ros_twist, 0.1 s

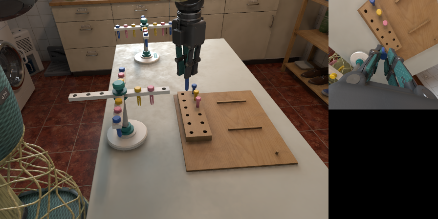R 748 22 232, 1 0 -100, 61 -79 1, 17. Base. Camera 624 -602 573, 6 78 -62, 99 -10 -2

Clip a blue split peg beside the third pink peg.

twist: {linear: {x: -0.048, y: -0.016, z: 0.083}, angular: {x: 0.05, y: 0.06, z: -0.71}}
gripper: {position: 0.000}
cmd_vel: {linear: {x: 0.000, y: 0.000}, angular: {z: 0.00}}
